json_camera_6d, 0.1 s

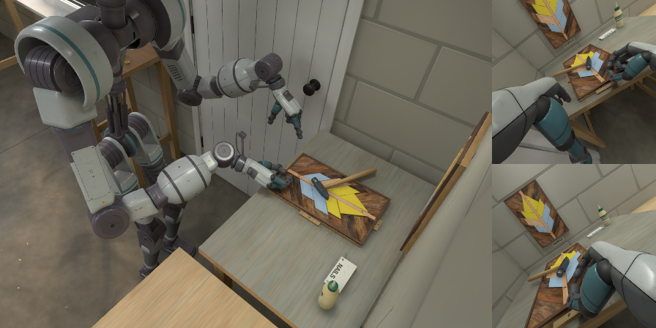R 155 44 1343, 87 9 49, 33 64 -70, 4, tips 24 40 133, 26 76 135, 8 54 93. L 158 -144 1449, -2 69 73, -79 -46 41, 84, tips 22 13 152, 22 -129 153, 8 -55 93. Base. Camera 1897, 3 -69 -73
{"right": {"position": [0.155, 0.044, 1.343], "rotation": [0.375, -0.766, -0.523, 0.329, 0.637, -0.697], "gripper": 0.004, "thumb": [0.024, 0.040, 0.133], "index": [0.026, 0.076, 0.135], "middle": [0.008, 0.054, 0.093]}, "left": {"position": [0.158, -0.144, 1.449], "rotation": [-0.615, 0.564, -0.552, -0.788, -0.460, 0.408], "gripper": 0.084, "thumb": [0.022, 0.013, 0.152], "index": [0.022, -0.129, 0.153], "middle": [0.008, -0.055, 0.093]}, "base": [0.000, 0.000, 0.000]}

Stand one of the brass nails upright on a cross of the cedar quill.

{"right": {"position": [0.156, 0.025, 1.324], "rotation": [0.375, -0.766, -0.523, 0.329, 0.637, -0.697], "gripper": 0.004, "thumb": [0.024, 0.040, 0.133], "index": [0.026, 0.077, 0.136], "middle": [0.008, 0.055, 0.094]}, "left": {"position": [0.158, -0.144, 1.449], "rotation": [-0.615, 0.564, -0.552, -0.788, -0.460, 0.409], "gripper": 0.085, "thumb": [0.022, 0.014, 0.152], "index": [0.022, -0.129, 0.153], "middle": [0.008, -0.055, 0.093]}, "base": [0.000, 0.000, 0.000]}
